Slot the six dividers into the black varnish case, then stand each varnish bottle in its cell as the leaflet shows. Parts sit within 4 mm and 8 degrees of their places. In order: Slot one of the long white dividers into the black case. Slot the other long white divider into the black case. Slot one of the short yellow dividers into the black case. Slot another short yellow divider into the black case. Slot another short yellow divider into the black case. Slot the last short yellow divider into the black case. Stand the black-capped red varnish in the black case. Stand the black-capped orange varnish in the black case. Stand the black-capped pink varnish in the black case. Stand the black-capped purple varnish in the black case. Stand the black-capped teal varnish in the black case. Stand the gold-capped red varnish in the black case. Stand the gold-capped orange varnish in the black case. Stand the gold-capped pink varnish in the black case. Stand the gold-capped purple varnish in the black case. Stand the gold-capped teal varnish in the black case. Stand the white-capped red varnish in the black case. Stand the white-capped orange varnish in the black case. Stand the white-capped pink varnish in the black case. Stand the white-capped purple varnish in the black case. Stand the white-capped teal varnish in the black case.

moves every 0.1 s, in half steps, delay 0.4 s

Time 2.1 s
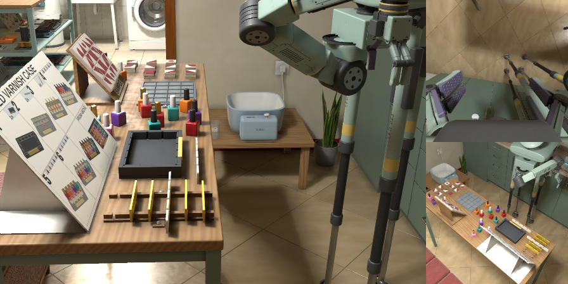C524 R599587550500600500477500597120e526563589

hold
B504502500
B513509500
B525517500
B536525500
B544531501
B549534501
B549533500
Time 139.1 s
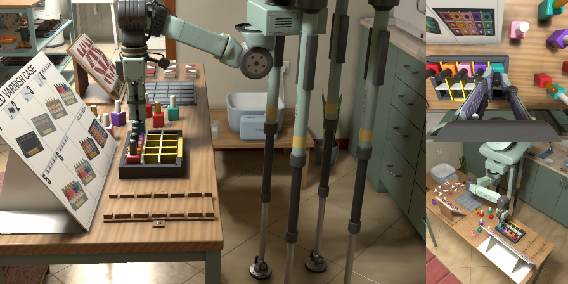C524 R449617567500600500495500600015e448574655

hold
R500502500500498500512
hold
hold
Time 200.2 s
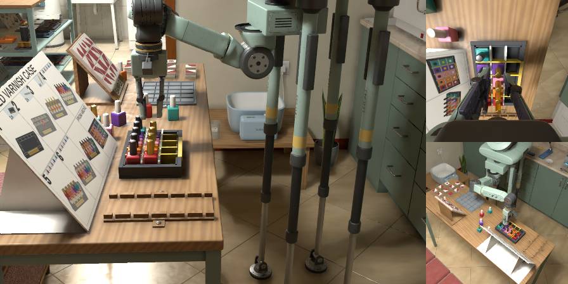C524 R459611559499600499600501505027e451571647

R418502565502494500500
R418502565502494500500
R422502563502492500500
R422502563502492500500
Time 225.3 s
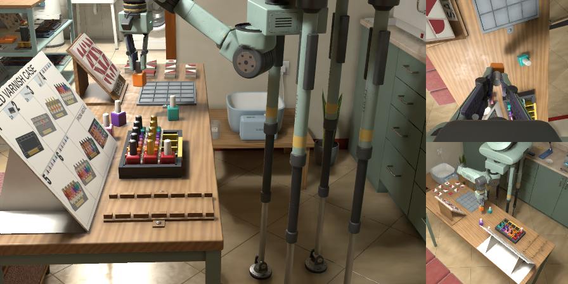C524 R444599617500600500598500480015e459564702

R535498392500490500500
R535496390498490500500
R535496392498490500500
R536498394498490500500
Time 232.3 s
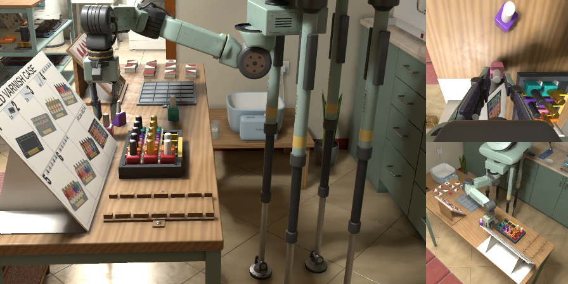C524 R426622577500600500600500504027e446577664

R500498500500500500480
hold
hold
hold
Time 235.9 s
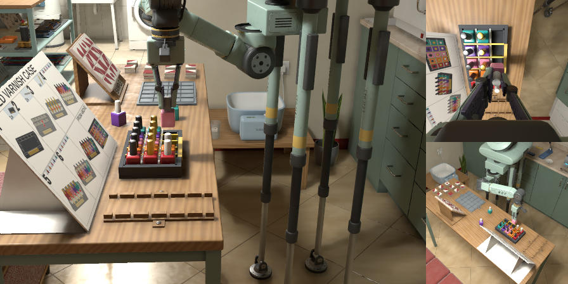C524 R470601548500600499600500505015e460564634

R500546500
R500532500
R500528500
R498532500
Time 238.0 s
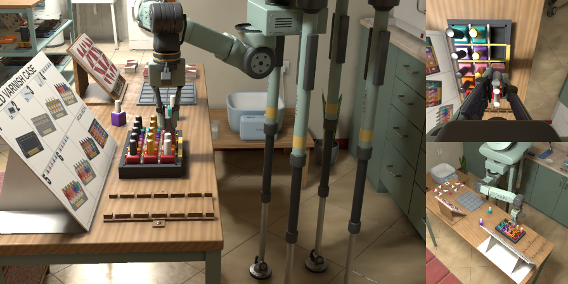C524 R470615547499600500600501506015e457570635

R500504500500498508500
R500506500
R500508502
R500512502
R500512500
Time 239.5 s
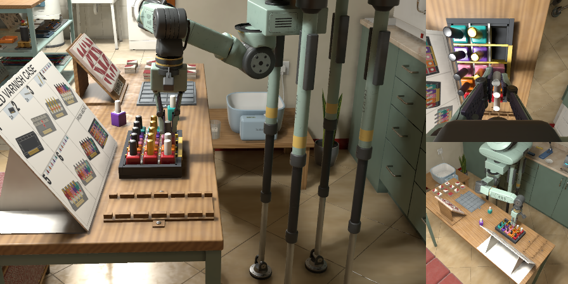C524 R470618548496600501600504506015e457570635

R500506500500500500512
hold
hold
hold
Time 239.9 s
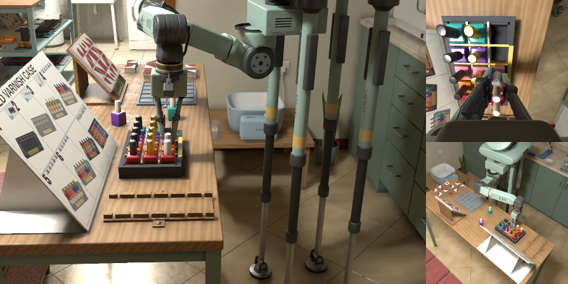C524 R470621548496600501600504506015e456571635

R500496500
R500482500
R500464502
R499448510500496500500
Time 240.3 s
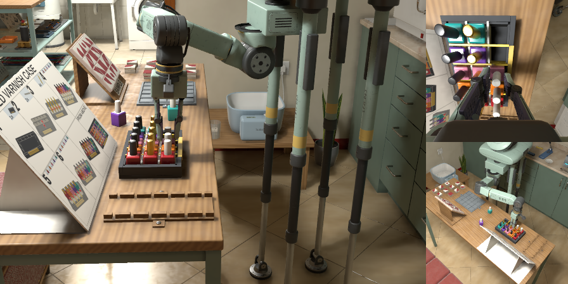C524 R470622548496600501600504506027e456571635

R493444524500490500500
R485462549502482500500
R476482572502476498500
R467496586502470498500
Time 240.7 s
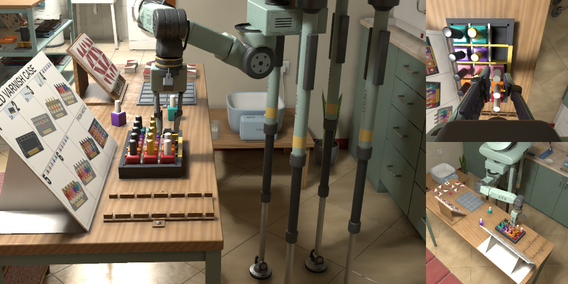C524 R470616548496600501600504507027e457570635

R461500591502466498500
R453502585502464498500
R443502580502464496500
R436502574502466496500
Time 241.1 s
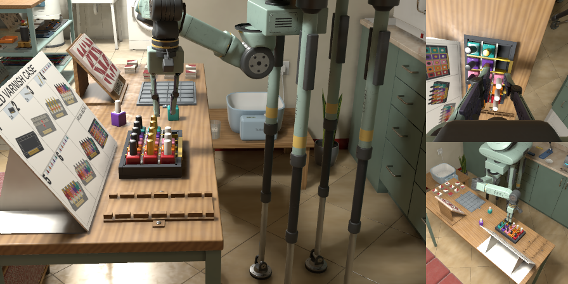C524 R467609559496600500598504521027e455567644

R432502572502464498500
R432502570502464498500
R432502568502466498500
R430502570502466498500
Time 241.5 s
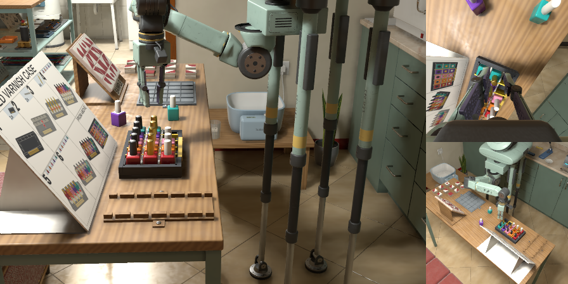C524 R456610577497600500589502545027e449570662

R432502568500466498500e506502560
R442502560500470498500e509494552
R455504547502476500500
R470512530502484500500
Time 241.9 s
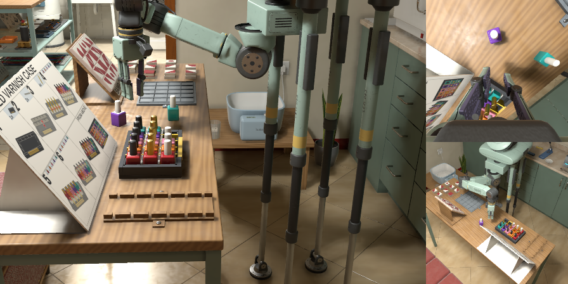C524 R442610592499600500575501566027e446576676

R483520517500492500500
R494518506
R498510500
hold
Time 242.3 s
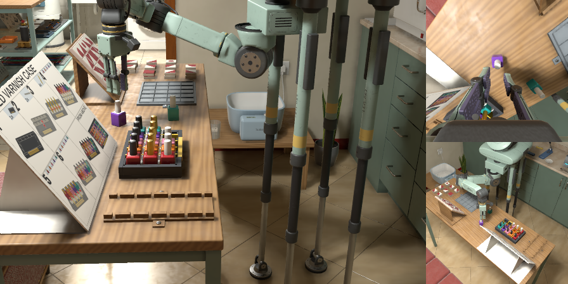C524 R430611603500600500560500580027e447577687

hold
hold
R502512500500496500500
R502526500
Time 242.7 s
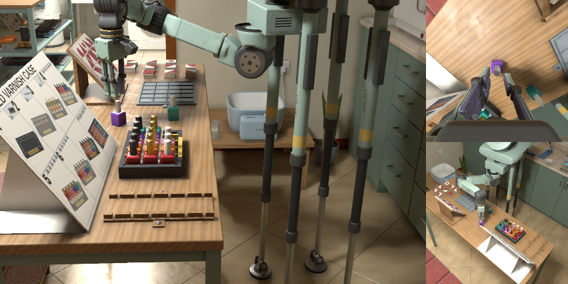C524 R429614604500600500558500581027e447580689

R500536500500496500500
R500538500e500504506
R500532500e507488510
R500522500e506486508
R500514500
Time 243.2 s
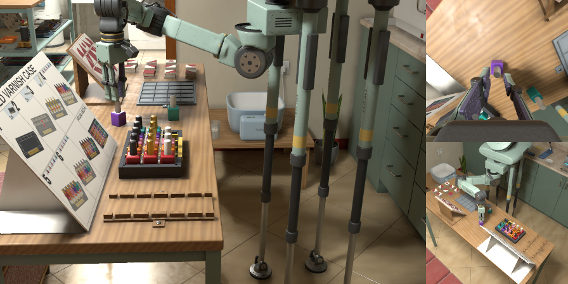C524 R429617604500600500557500582027e447581689

R500508500
hold
hold
R500500500500500500480
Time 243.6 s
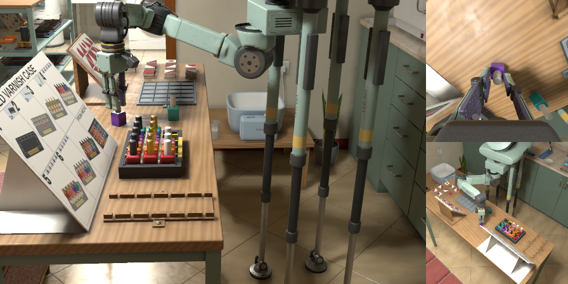C524 R429623604500600500556500583027e447580691

hold
hold
hold
hold
hold
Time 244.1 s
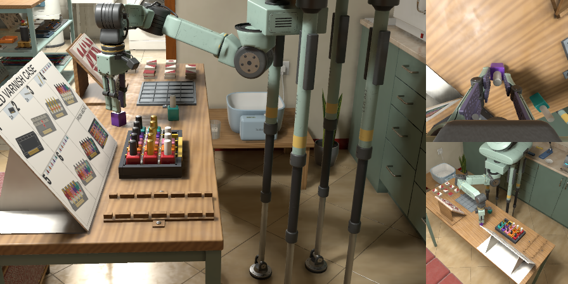C524 R429624604500600500556500583026e447580691

hold
hold
R500496500
R500482500
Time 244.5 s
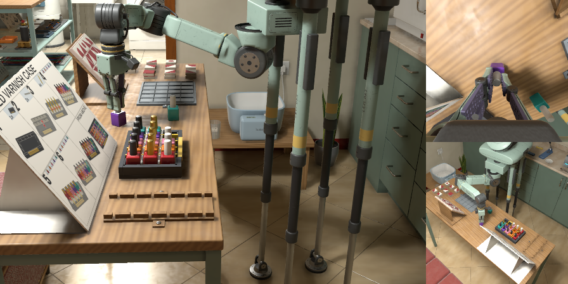C524 R429624604500600500556500583015e447580691

R500462498
R504438496500498500500
R509420489500496500500
R526416470500488500500
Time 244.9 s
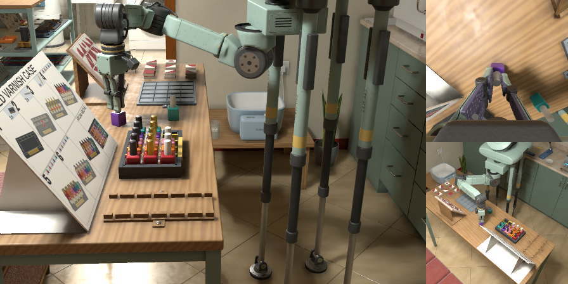C524 R429624604500600500556500583015e447580691

R541428453502482500500
R556450436502476500500
R562472426500472500500
R567486422498468500500
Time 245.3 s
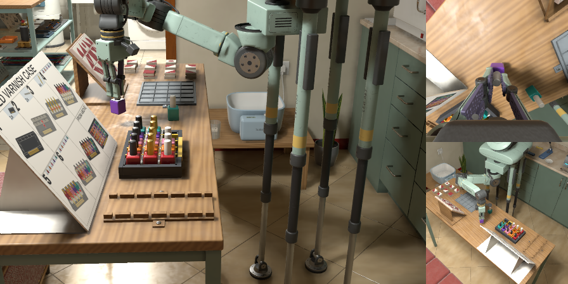C524 R430612603500600499555500584015e449575689

R569490420498468500500
R569492420500468500500
R567494422500470500500
R569494420498468500500
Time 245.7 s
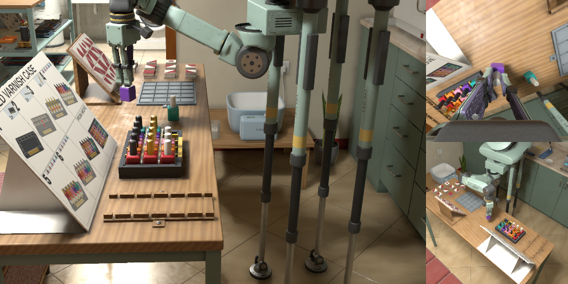C524 R441600591500600501540499592015e449569676

R567494422498470500500
R560494430500474500500
R547498447500480500500
R530506466498486500500
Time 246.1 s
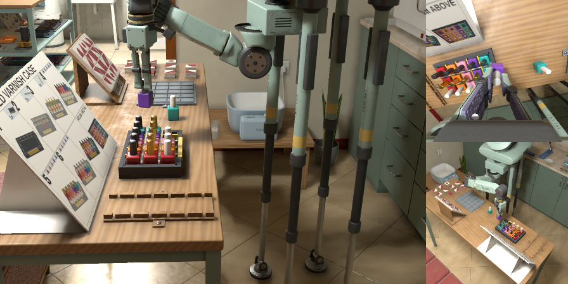C524 R455599574500600501518499598014e451567659

R515516483498492500500
R506518496
R502514498
R500508500
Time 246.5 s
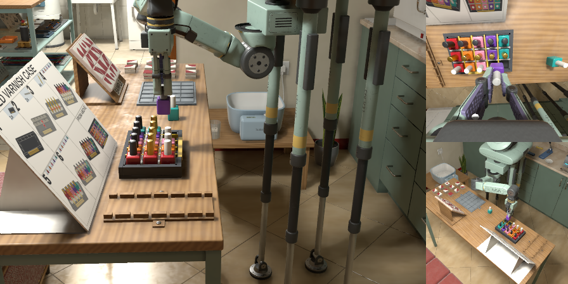C524 R468598560500600501499499600014e455567643

R498504500
hold
hold
hold
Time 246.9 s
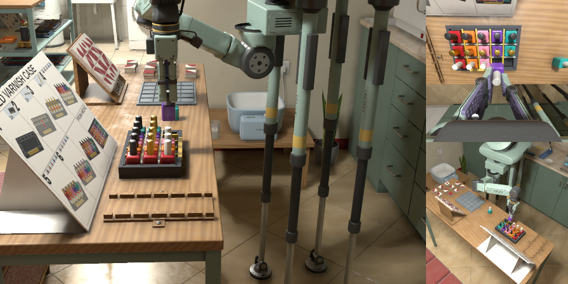C524 R470601558500600500495500600014e455568642

R500516502
R500534502498498500500
R500548502
R500552500
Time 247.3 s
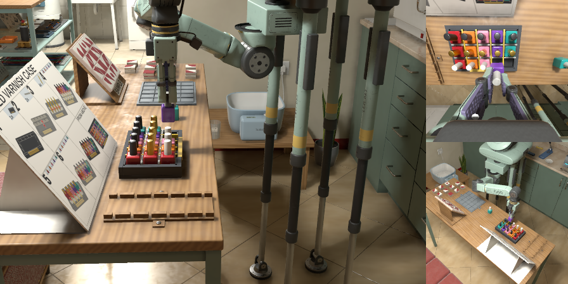C524 R470601558500600500495500600014e454569642

R500544500
R500534500
R500528500
R498536500
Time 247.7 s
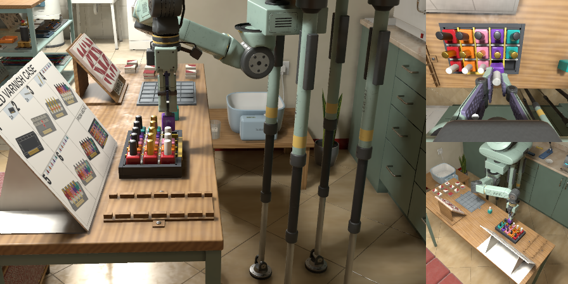C524 R470609558500600499494501600014e452572643

R496548500
R496532500
R500514502
R500504500
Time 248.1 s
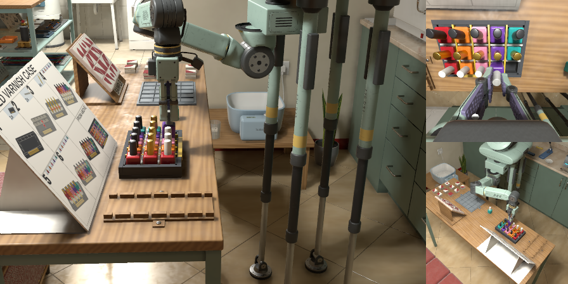C524 R470615558499600499494501600014e451574644

hold
hold
R500500500500500500500
hold
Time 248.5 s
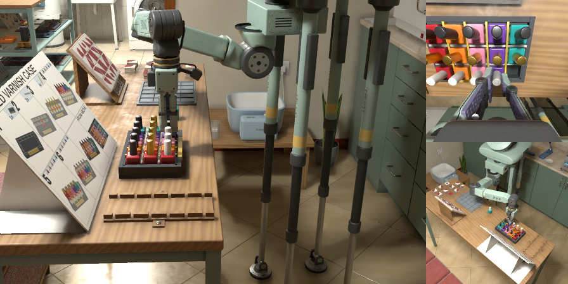C524 R470621558500600499495501600014e449578645

hold
hold
R500500500500500500512
hold
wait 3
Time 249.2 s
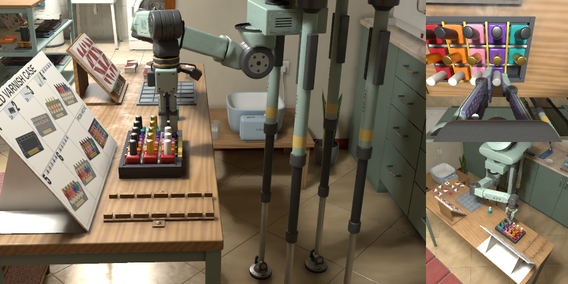C524 R470621558500600499495501600014e449578645

hold
R500494500
R500478498
R500462504
R499450518502498500500
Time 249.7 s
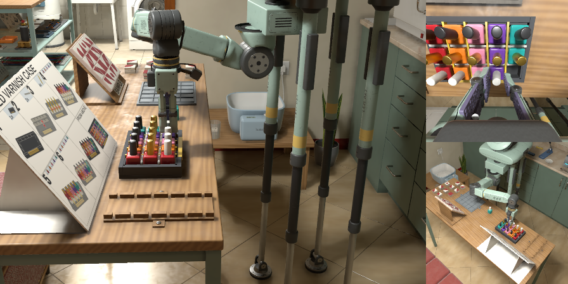C524 R470621558501600499495501600027e449578645

R497452542
R498470570500498500500
R496490594500498500500
R496498604500496500500
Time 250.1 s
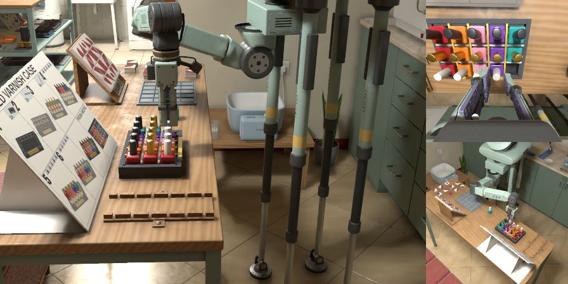C524 R470615559501600499494501600027e450576645

R497502608502496500500
R497502610
R497502608502496500500
R497502612
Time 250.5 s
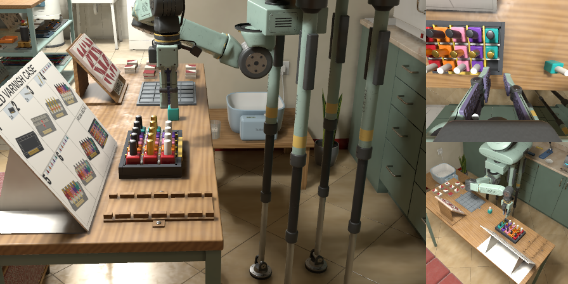C524 R469610574500600499493501600027e448573657

R496502606502496498500e521500609
R496502592e530490598
R498506572e525498575
R499514544502498500500
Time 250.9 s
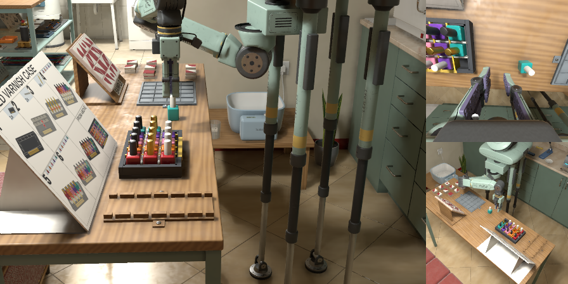C524 R468610598499600499490501599027e447576679

R499520520
R498516508
R500508502
R500504500
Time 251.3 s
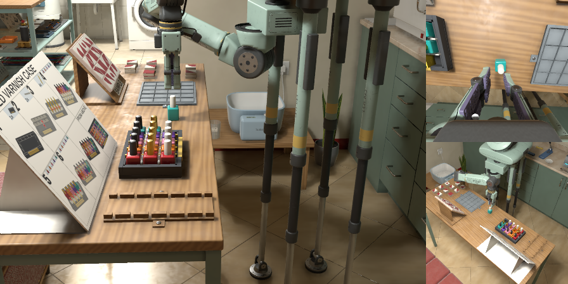C524 R468611615500600499488501599027e451576699

hold
hold
hold
R500512500
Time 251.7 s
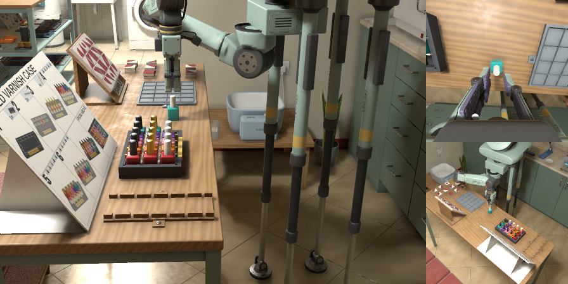C524 R468614617500600500488500599027e451578702

R500524500
R500534498
R500536498
R500534500
R500526502
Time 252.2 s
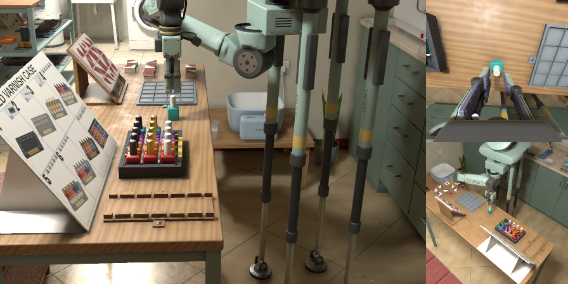C524 R468615617500600500488500599027e451579702

R500514500
R500506500
hold
hold
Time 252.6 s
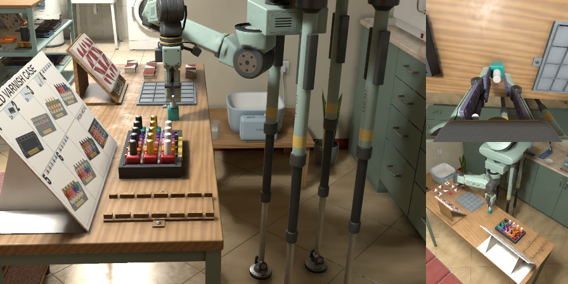C524 R468622617500600500488500599027e450582703

R500500500500500500481
hold
hold
hold
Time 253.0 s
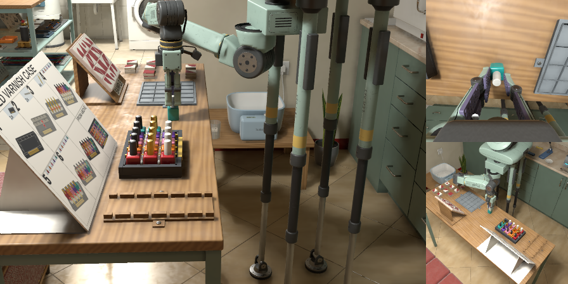C524 R468624617500600500488500599027e450583703

hold
hold
hold
hold
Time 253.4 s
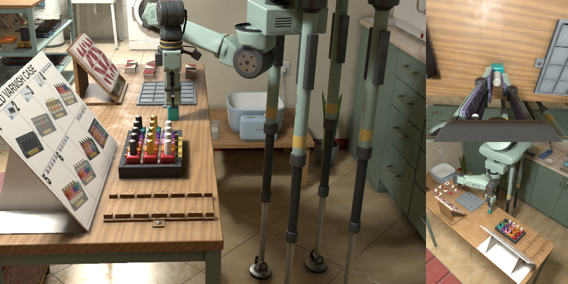C524 R468624617500600500488500599015e450583703

R500498500
R500484500
R500464498
R500438494
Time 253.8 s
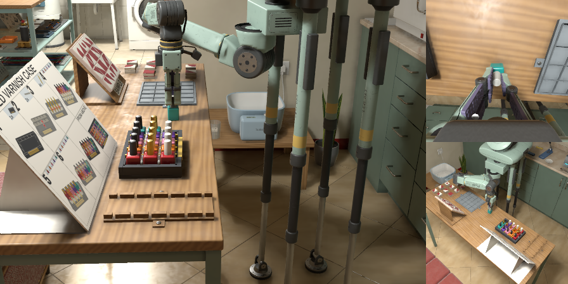C524 R468624617500600500488500599015e450583703

R501422486
R502418466500502500500
R500426442
R501448420502504500500
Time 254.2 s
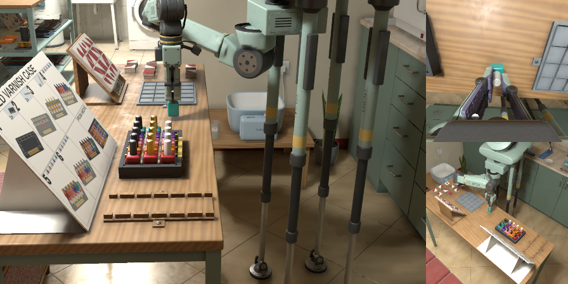C524 R468619616500600500488500599015e450582702

R502468406500504500500
R504484400498504500500
R504490396498504500500
R504492396500506502500e510474403
